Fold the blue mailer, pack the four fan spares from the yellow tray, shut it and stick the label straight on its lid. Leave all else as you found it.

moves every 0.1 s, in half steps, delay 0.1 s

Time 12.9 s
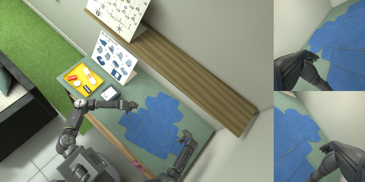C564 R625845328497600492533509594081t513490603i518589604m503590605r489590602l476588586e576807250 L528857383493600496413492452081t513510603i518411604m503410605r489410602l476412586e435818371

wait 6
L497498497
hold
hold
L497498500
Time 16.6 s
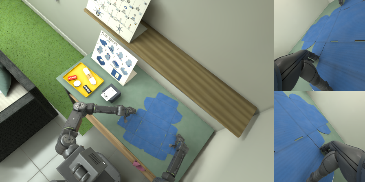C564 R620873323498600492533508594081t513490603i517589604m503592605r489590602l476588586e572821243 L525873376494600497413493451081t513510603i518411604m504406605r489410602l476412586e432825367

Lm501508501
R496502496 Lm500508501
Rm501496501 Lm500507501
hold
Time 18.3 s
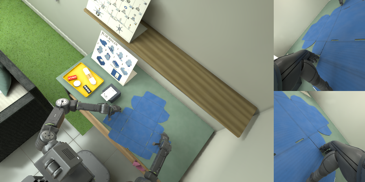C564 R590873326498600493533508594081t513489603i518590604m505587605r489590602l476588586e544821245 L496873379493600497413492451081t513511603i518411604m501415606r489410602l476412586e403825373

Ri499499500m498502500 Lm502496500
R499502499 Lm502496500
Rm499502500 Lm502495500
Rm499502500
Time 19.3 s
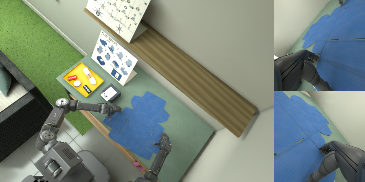C564 R590873326498600492533508594081t513489603i518589604m503590605r489590602l476588586e544821245 L496873379493600497413492452081t513511603i518411604m504409605r489410602l476412586e402825373

R470500482500504500500 L473500511500512500500m500498500
R453500470500506500500 L454500518500520500500m499500500
R439500463499508501500i500498500m501499500 L438500521500524500500
R434500460499508501500 L431500519500524500500m499503501
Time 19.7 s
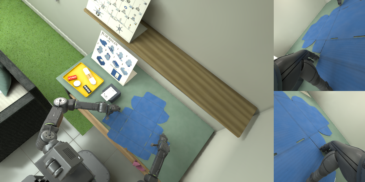C564 R586873324498600493535507593081t513489603i517589604m502592605r489590602l476588586e544822240 L492873381493600497410493458081t513511603i518411604m504406605r489410602l476412586e399824374

R433500459499508501500m501498500 L430500515499522501500m499503501
R431502460499508501500 L439500501499516501500m499504501
R432502461499508501500i500497501 L450500489
R431502463499508501500i500495502 L467500484m500504501
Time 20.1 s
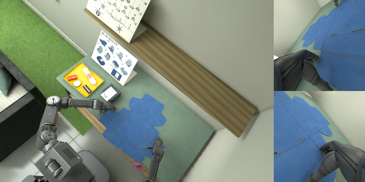C564 R575873318497600493539508592081t513490603i517589604m503590605r489590602l476588586e544823230 L481873383493600498405493468081t513510603i518410604m503408605r489410602l476412586e388821375

R429502464499508501500i501493502
R431502466i501493502 Lm500504500
R434502466499504501500i501492502
R444502465499504501500
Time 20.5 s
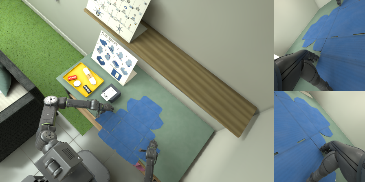C564 R565873312497600493543507590081t513490603i517586605m503589605r489590602l476588586e543823221 L478873382493600498405493469081t513510603i518411604m503411605r489410602l476412586e384820374

R453502467i501492502 Lm501502501
R469504474i501492502 Lm501501501
Ri501492502
Ri501492502
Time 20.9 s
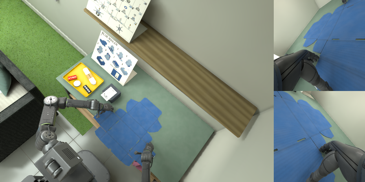C564 R558873308497600493545507589081t513489603i518584605m503589605r489590602l476588586e541823215 L478873382493600498405493469081t513511603i518411604m503411605r489410602l476412586e384820374

hold
Ri500491501
Ri500492501
L497502497m501500500
Ri500492502 L495502494
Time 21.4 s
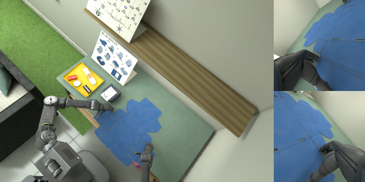C564 R558873307497600494545507589081t513489603i518583605m503589605r489590602l476588586e541822214 L478873382493600498405493469081t513511603i518411604m503411605r489410602l476412586e384820374

Rm500501500 L492502491
hold
hold
hold
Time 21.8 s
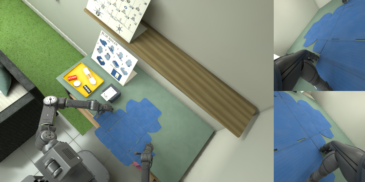C564 R558872307497600494545507589081t513489603i518583606m503589605r489590602l476588586e541822214 L478873381493600498405493469081t513511603i518410604m504410605r489410602l476412586e384820374

Ri500493501
hold
R499502499t500502501i500493502m501498500r500498500l500499501 L499498499
R501486499t500508501i500494500m500492500r500492500l500495503 L500482500
R504466499497500503500t500510501i500497499m500489500r500490500l500492504 L501464499500500500500i500501500m500502500
R514452503501508510500t500505501i500499499m500495500r500495500l500497502 L510452472496498490500m499501500
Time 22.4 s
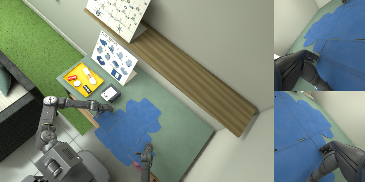C564 R558872307497600493544507589080t513491604i518581606m503587605r490587602l476586587e541822214 L477873381493600498405493469081t513511603i518410604m504410605r489410602l476412586e383820374

R522450512503516519500i500501499m500496500r500496500l500497501 L520454436493496477500m499499500
R527462518506526527500t500499500r500498500 L529470398487494465500i500499500
R532474523506530533500i500499500 L535484376484492458500
R532484523507534537500t500501499 L540496363479490454500
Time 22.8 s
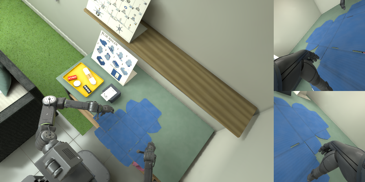C564 R560865309489599495550510586069t513498605i518579605m503579605r490579602l476580589e543820216 L480866373502600495405500467081t513511603i518411604m503411605r489410602l476412586e382820374

R533488524507536537500t500501500i500498500 L542500359480490451500e496572455
R530490524507536537500t500511501i500494500m500497500 L542500359480490451500
R532490523508536536500t500502500i500499500m500499500 L539502362481492452500
R530490524508536536500i500502500m500501500 L532506384483494461500
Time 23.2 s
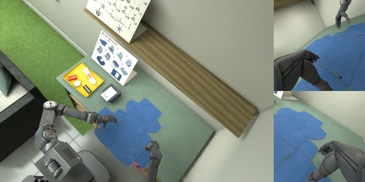C564 R565863313468595502562519576064t513500605i518576605m503578605r490579602l476580589e543822222 L488865352527595486410520461081t513511603i518411604m503410605r489410602l476412586e381831367

R532492523508536536500 L524514413489494470500
R530492524507536537500e503502536 L514522447494496481500
R530492524507536537500 L505528473498498489500
R529492523507536537500 L499530490
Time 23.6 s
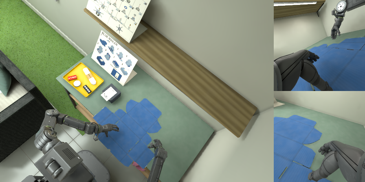C564 R570862317451586514571530564065t513500605i518578605m503578605r490579602l476580589e544823227 L493867336545587480416533456081t513511603i518411604m503410605r489410602l476412586e382843357

R529492523507536537500 L497530497502500496500
R529492523507536537500 L497522500
R529492523508536536500
R529492523508536536500
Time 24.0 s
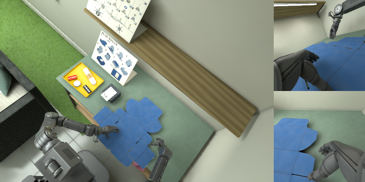C564 R574860321438574528574543551066t513500605i518578605m503579605r490579602l476580589e544823233 L493871335547586481417535456081t513510603i518411604m503410605r489410602l476412586e381845353

R526494522508536536500
R526492522507538537500
R526494522507536537500
R524494524507536537500
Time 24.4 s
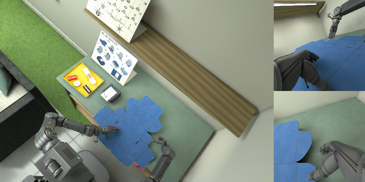C564 R579859326432559543573557538066t513500605i518578605m503579605r490579602l476580589e544824238 L493872335547586481417536456081t513510603i518411604m503410605r489410602l476412586e380845353

R523498525507536537500
R517502528507538537500
R511508530507538537500
R508512533505538536500 Lt499501500
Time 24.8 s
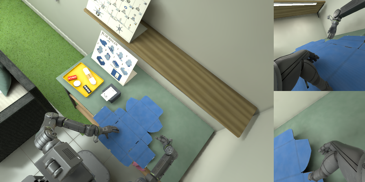C564 R583858330431542559566570527066t513500605i518578605m503579605r490579602l476580589e543824244 L493872335547586481417535456081t513510603i518411604m503410605r489410602l476412586e380845353

R507512531504536534500
R506512527504530529500
R503508521505524523500
R501504513502516514500
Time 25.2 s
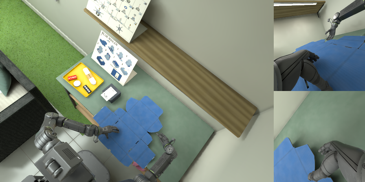C564 R585860336438528573556581517066t513500605i518578605m503579605r490579602l476580589e542825248 L493872335547586481417535456081t513510603i518411604m503410605r489410602l476412586e380845353

hold
R499500501 Lt498501500
hold
hold
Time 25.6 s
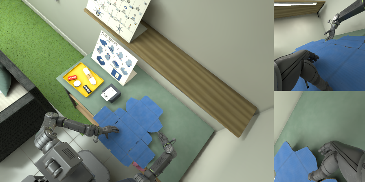C564 R585860337441523577551585514066t513500605i518578605m503579605r490579602l476580589e541825250 L493872335547586481417535456081t513511603i518411604m503410605r489410602l476412586e380845353

hold
hold
R491500514
R483502526500502500500 Lt498500500
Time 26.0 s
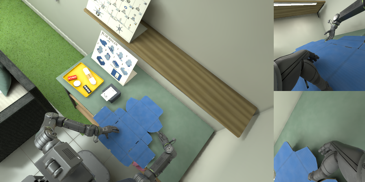C564 R585860338441523577551585514066t513500605i518578605m503579605r490579602l476580589e541825250 L493872335547586481417535456081t513511603i518411604m503410605r489410602l476412586e380845353

R475502541
R471502548 L499500499500500500500
R469500552 L500502500497500503500
R468500554 L501504501491502508500
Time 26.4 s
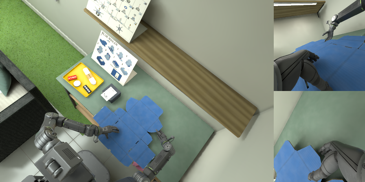C564 R582861343442523578551585513066t513500605i518578605m503579605r490579602l476580589e540826253 L493872335547586481417535456081t513511603i518411604m503410605r489410602l476412586e380845353

R471500551 L501506504485502513500
R474498546 L503508506478502520500
R482498530 L503506506473502524500
L503504506470502527500
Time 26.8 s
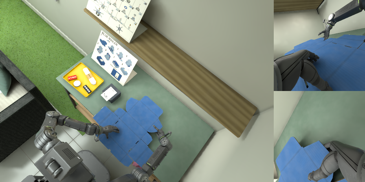C564 R578861351442523578551585513066t513500605i518578605m503579605r490579602l476580589e538826259 L494873335542587475415527455081t513511603i518411604m503410605r490410602l476412586e383844356

R494498505 L503502506470502530500
L503502503472500528500r499502501
L501502501475500526500r499503501
R497498500 L503504500479500519500r498504502
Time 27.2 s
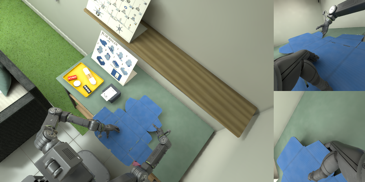C564 R577861353442523578551585513066t513500605i518579605m503579605r490579602l476580589e538826260 L494873336529588461412508452081t512511603i518411604m503410605r491407601l476412586e388840361

L501506499485502513500t501500500r497505502
Lr497506502e512492510
Lr496507503
Lr496507503
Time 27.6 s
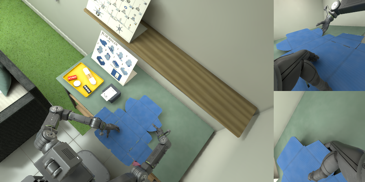C564 R577861353442523578552585513066t513500605i518579605m503579605r490579602l476580589e538825260 L494872336523586455412498452081t512510603i518411604m504410605r493407601l476412586e390838363

Lr496508503
Ri500498501
R493490498503500497500 Lr495509503
R483476494509498492500 Lr495509503
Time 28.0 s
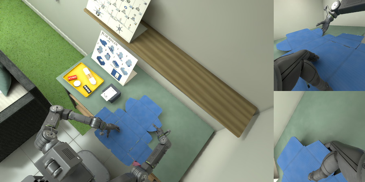C564 R577861353442523578552585513066t513500605i518579605m503579605r490579602l476580589e538826260 L494871336523586455412498452081t512510603i518411604m504410605r493407601l476412586e390837364

R472456487516496485500e507522439 Lr495510503
R467438479522492477500 Lr494510504
R462426467527486473500
R457422458528480469500 Lr494511504
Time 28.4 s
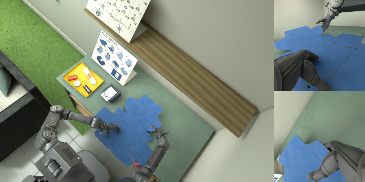C564 R573854351442522578558578521067t513500605i518580606m503579605r490579602l476580589e539829253 L494871336523586455412499452081t512510603i518411604m503410605r492408601l476412586e390837364

R454424453528476466500i499496500 Lr494511503
R450428448530474465500i499495500 Lr493512503
R447436445529474463500m500499500
R443444441529474463500i500495500 Lr493512503
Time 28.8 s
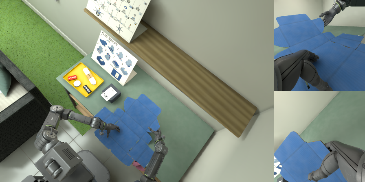C564 R566843344437521575568562540067t513500605i517580605m503580605r490579602l476580589e539831239 L494871336523586455412499452081t512510603i518411604m503410605r491408602l476412586e390837364

R439452436527474462500i500495500m500498500 Lr493512503
R438458435527472462500 Lr493513503
R435464432527474462500i500495501
R434474428527474462500
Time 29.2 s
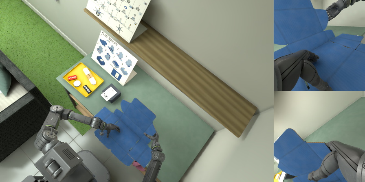C564 R557835333432525569572539557066t513500605i517578605m503579605r490579602l476580589e537833225 L495871336523586455412499452081t512510603i518411604m503410605r490408602l476412586e390837364

R428486424527478462500 Lr493514503
R423496419526482460500i501497501
R416508414525490459500i501498501
R408520411522498459500
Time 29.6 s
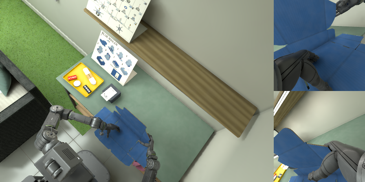C564 R546833321431530566571514568065t513500605i517577606m503579605r489579602l476580589e532833210 L495871336523586455412499453081t512510603i518411604m503410605r490409602l476412586e390837364

R404536412517506460500i500499500 Lr494515503
R401548415513512464500i500500499l500503499
R409556424509514468500i500502499l500502499 Lr494515504
R422558436504514475500i500503500r500498500l500501500
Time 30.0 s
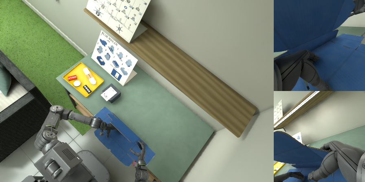C564 R532839307441538571575491566064t513500605i518575606m503578605r489580602l476582589e521832192 L495871336523586455412499453081t512510603i518411604m503410605r490410602l476412586e390837364

R458534468502506487500m500501500l501499501 Lr494515504
R509490513500496506500i500501500m500501500r500497500l501498501
R556454555496488520500l501496502
R588438582491482532500
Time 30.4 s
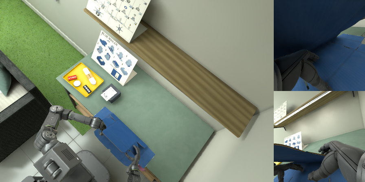C564 R527843303446540574576486563066t513500605i518578606m503579605r489579602l477581589e511832183 L494871336523586455412499453081t512510603i518411604m503410605r490409602l476412586e390837364

R602442594487484539500l500497501
R606454598482488543500r500501500
R599468597478496544500 Lr493515503
R586484592475506544500l500499501
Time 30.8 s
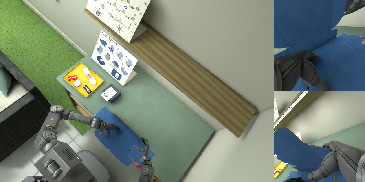C564 R542835317432532566571506570066t513500605i518578605m503579605r489578602l477578590e528832200 L495871336524586455412499453081t512510603i518411604m503410605r490410602l476412586e390837364

R575498586473516541500
R568510581473522541500 Lr493514502
R564520577471524540500l500501500
R562530574471524540500
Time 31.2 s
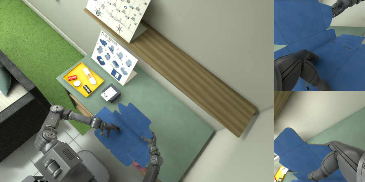C564 R554834330430526567571531563066t513500605i518578605m503579605r489579602l477577591e536832218 L495871336524586455412499453081t512510603i518411604m503410605r490410602l476412586e390837364

R558538569473526538500l499502499
R552544563474526537500
R544546554477526534500 Lr493514503
R535540544480522529500l500503499
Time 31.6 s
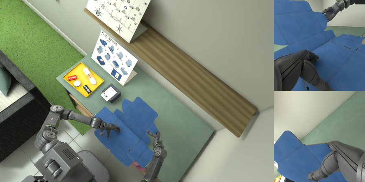C564 R564840341434521572569554548066t513500605i518578605m503579605r489579602l477577591e539831232 L495871336523586455412499453081t512510603i518411604m503410605r490410602l476412586e390837364

R523530531485516519500
R513516518
R507508507496504504500
Lr493514504
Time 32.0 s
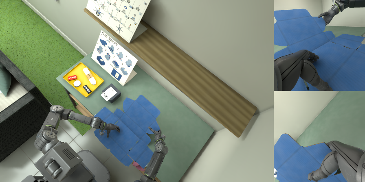C564 R568844346437519576566565538066t513500605i518578605m503579605r489579602l477580590e540831239 L495871336523586455412499453081t512510603i518411604m503410605r490410602l476412586e390837364

hold
hold
Lr493514503
hold
hold
R501502501
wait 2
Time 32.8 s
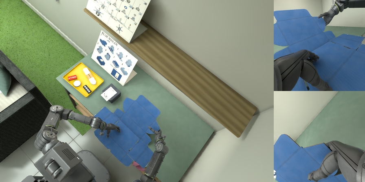C564 R568845346438519576566565538066t513500605i518578605m503579605r489579602l477580590e540830240 L495871336524586455412499453081t512510603i518411604m503410605r490410603l476412586e390837364

hold
Lr493513502
hold
R499500499
R498510486497496497500
R497522470494490497500 Lr493513503
R497540446489482494500
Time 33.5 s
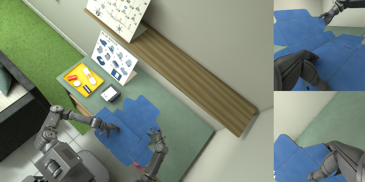C564 R568845345437520575566565538066t513500605i518578605m503579605r489579602l477580590e540830240 L495871336523586455412499453081t512510603i518411604m503410605r490410602l476412586e390837364

R495552429486476491500
R490560420488476487500
R478560423494478484500
R467556428499482482500
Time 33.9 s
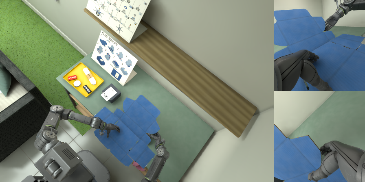C564 R567855333430529565565564542066t513500605i518578605m503579605r489579602l477580590e539831232 L495871336523586455412499453081t512510603i518411604m503410605r489410602l476412586e390837364

R458550436508486479500
R457538444514486474500
R460526450521486470500
R464516454526484466500
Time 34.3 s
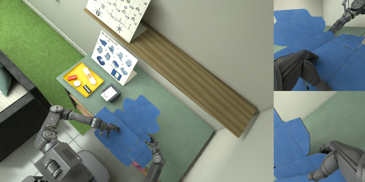C564 R561861324429534562569554549066t513500605i518578605m503579605r489579602l477580590e536834223 L495871336523586455412499453081t512510603i518411604m503410605r489410602l476412586e390837364

R464512457529484463500 Lr493513504
R457508450528484466500
R447508445527484467500
R433504447528484469500
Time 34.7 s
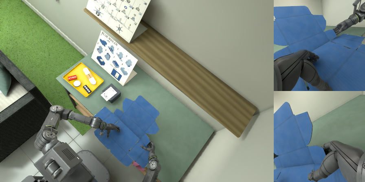C564 R555864317431539561572532561066t513500605i518579605m503579605r489579602l477580590e531836212 L495871336524586455412499453081t512510603i518411604m503410605r490410603l476412586e390837364

R423502457530484470500
R419494485528486472500
R420488516527486476500i499496501 Lr493513502
R431482549519490482500e484524515
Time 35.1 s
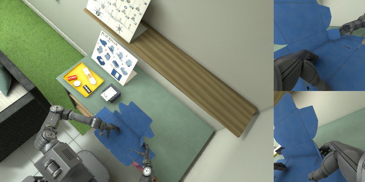C564 R544864311433541562570510570067t513500605i518581605m503579605r489579602l477580590e523839202 L495871336524586455412499453081t512510603i518411604m503410605r489410603l476412586e390837364

R444480570512492489500
R459484583506496495500i500496500
R471490584
R491492541i501499500
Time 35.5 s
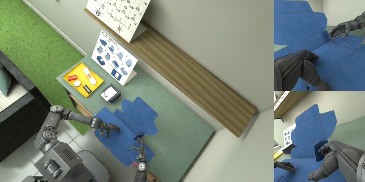C564 R535861321433541562568500573065t513500605i517576606m503579605r489579602l477580590e521842206 L495871336523586455412499453081t512510603i518411604m503410605r489410602l476412586e390837364

R511488485i501501500
R538484435i501502500
R556484411i500502500
R562486416
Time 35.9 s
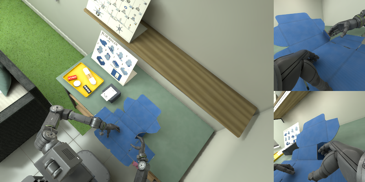C564 R538859319433541562568500573065t513500605i518577606m503579605r489579602l477580590e522842207 L495871336523586455412499453081t512510603i518411604m503410605r489410602l476412586e391837364

R554490432
R536494456
R518496478
hold
